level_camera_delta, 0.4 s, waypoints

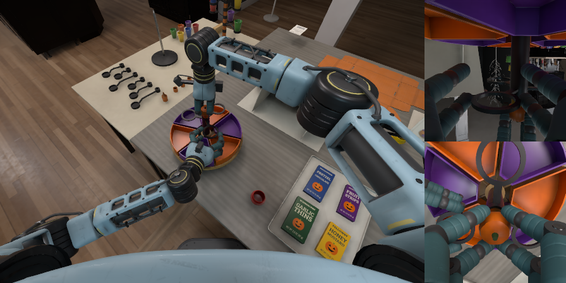R -22 457 422, 0 100 0, 14 0 99, 10, tips 19 -13 129, 19 14 130, -19 6 129, -19 -6 129. L -8 514 352, 31 31 90, -95 0 32, 51, tips 19 34 131, 19 -34 131, -19 -33 131, -19 35 131. Base. Head 0 57. Camera 655, 0 84 54, 100 0 0

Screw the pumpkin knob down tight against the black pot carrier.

R498499499500528500490t499521489i501469481m501477486r501523486 L499500500500500500501t500500499i500500500m500503500r500494499 B500500500 E500500
